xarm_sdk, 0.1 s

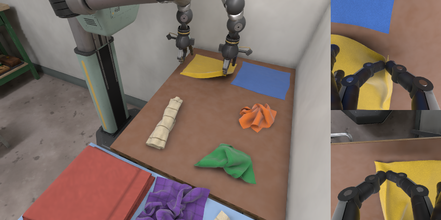R 366 139 872, 0 -1 -100, -2 100 -1, 0, tips 0 -8 144, 23 91 138, 0 6 147, -23 91 138. L 602 144 872, 0 1 -100, 1 -100 -1, 0, tips 0 8 145, 23 -78 145, 0 -8 146, -23 -77 145. Base. Camera 725 -750 1429, -34 63 -70, 89 45 -2
right.set_servo_cartesian([365.9, 139.3, 872.4, -179.6, 0.2, -179.0])
right.set_gripper_position(0)
right.move_thumb(0.0, -7.8, 144.3)
right.move_index(23.0, 90.5, 138.1)
right.move_middle(0.0, 6.3, 146.8)
right.move_ring(-23.0, 90.8, 138.5)
left.set_servo_cartesian([602.3, 143.7, 872.1, -179.3, -0.2, 0.8])
left.set_gripper_position(0)
left.move_thumb(0.0, 7.9, 144.9)
left.move_index(23.0, -78.2, 144.6)
left.move_middle(0.0, -8.1, 146.2)
left.move_ring(-23.0, -77.5, 145.2)
base.move(0.0, 0.0, 0.0)

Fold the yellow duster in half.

right.set_servo_cartesian([365.9, 140.0, 869.6, -179.6, 0.2, -179.0])
right.move_thumb(0.0, -5.7, 143.1)
right.move_index(23.0, 90.0, 138.1)
right.move_middle(0.0, 1.5, 144.2)
right.move_ring(-23.0, 90.1, 138.2)
left.set_servo_cartesian([602.5, 144.3, 870.1, -179.3, -0.2, 0.9])
left.move_thumb(0.0, -8.2, 137.1)
left.move_index(23.0, -77.8, 144.8)
left.move_middle(0.0, 15.6, 133.4)
left.move_ring(-23.0, -77.7, 145.5)
